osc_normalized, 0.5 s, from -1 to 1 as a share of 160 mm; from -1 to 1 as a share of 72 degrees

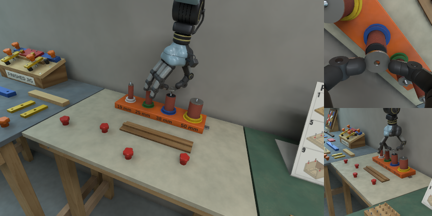R 660 -381 138, 7 5 -100, -52 85 0, 32, tips 0 -30 158, 30 95 176, 0 25 160, -30 95 176. Camera 49 -370 384, 87 2 -49, 9 -99 12

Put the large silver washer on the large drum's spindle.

[0.008, -0.010, -0.096, 0.000, 0.000, 0.000, 0.76, 0.000, 0.000, 0.000, 0.000, 0.000, 0.000, 0.000, 0.000, 0.000, 0.000, 0.000, 0.000]
